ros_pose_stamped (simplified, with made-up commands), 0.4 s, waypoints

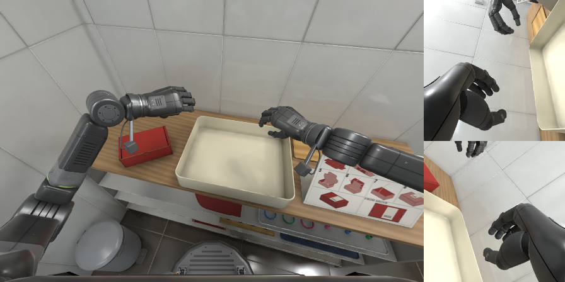R 457 -187 1052, 57 18 -80, 55 64 53, 24, tips 15 27 124, 21 66 126, 4 66 126, -12 67 122, -28 69 109. L 495 91 1096, 67 -26 -69, -1 94 -35, 34, tips 15 -22 124, 21 -71 125, 4 -72 125, -12 -72 122, -28 -74 109. Base. Head 0 50. Camera 70 -4 1450, 64 0 -77, 0 -100 0
right_pose: {position: {x: 0.4568, y: -0.1872, z: 1.0515}, orientation: {x: 0.369, y: 0.875, z: 0.204, w: 0.239}}
right_gripper: {position: 0.0245}
right_thumb: {thumb_x: 0.0150, thumb_y: 0.0270, thumb_z: 0.1242}
right_index: {index_x: 0.0211, index_y: 0.0665, index_z: 0.1257}
right_middle: {middle_x: 0.0041, middle_y: 0.0664, middle_z: 0.1255}
right_ring: {ring_x: -0.0125, ring_y: 0.0672, ring_z: 0.1218}
right_little: {little_x: -0.0276, little_y: 0.0692, little_z: 0.1090}
left_pose: {position: {x: 0.4946, y: 0.0913, z: 1.0961}, orientation: {x: -0.067, y: 0.918, z: -0.167, w: 0.354}}
left_gripper: {position: 0.0339}
left_thumb: {thumb_x: 0.0150, thumb_y: -0.0225, thumb_z: 0.1245}
left_index: {index_x: 0.0208, index_y: -0.0709, index_z: 0.1251}
left_middle: {middle_x: 0.0041, middle_y: -0.0717, middle_z: 0.1251}
left_ring: {ring_x: -0.0121, ring_y: -0.0722, ring_z: 0.1218}
left_little: {little_x: -0.0277, little_y: -0.0742, little_z: 0.1090}
base: {forward: 0.0000, left: 0.0000, turn_left: 0.000}
head: {pan: 0.001, tilt: 0.872}

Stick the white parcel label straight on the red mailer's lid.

right_pose: {position: {x: 0.4572, y: -0.1864, z: 1.0513}, orientation: {x: 0.372, y: 0.875, z: 0.203, w: 0.237}}
right_gripper: {position: 0.0250}
right_thumb: {thumb_x: 0.0150, thumb_y: 0.0270, thumb_z: 0.1243}
right_index: {index_x: 0.0211, index_y: 0.0658, index_z: 0.1258}
right_middle: {middle_x: 0.0041, middle_y: 0.0658, middle_z: 0.1245}
right_ring: {ring_x: -0.0125, ring_y: 0.0668, ring_z: 0.1218}
right_little: {little_x: -0.0276, little_y: 0.0684, little_z: 0.1089}
left_pose: {position: {x: 0.4950, y: 0.0922, z: 1.0959}, orientation: {x: -0.068, y: 0.918, z: -0.168, w: 0.354}}
left_gripper: {position: 0.0342}
left_thumb: {thumb_x: 0.0151, thumb_y: -0.0223, thumb_z: 0.1247}
left_index: {index_x: 0.0207, index_y: -0.0711, index_z: 0.1251}
left_middle: {middle_x: 0.0041, middle_y: -0.0723, middle_z: 0.1253}
left_little: {little_x: -0.0276, little_y: -0.0741, little_z: 0.1090}
base: {forward: -0.0280, left: -0.0782, turn_left: -0.107}
